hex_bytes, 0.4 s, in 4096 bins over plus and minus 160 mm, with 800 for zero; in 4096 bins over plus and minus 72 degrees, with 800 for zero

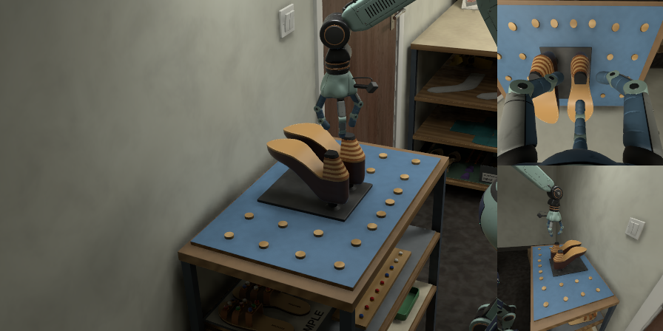R 181 730 1565, 3 100 -2, -87 1 -50, 57, tips 0 -37 146, 31 18 147, -31 18 147. Base. Camera 1001, -3 47 88, 100 7 0

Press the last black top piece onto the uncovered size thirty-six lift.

A7B6946D37E57D87FF990800800800800800800800800800800800800
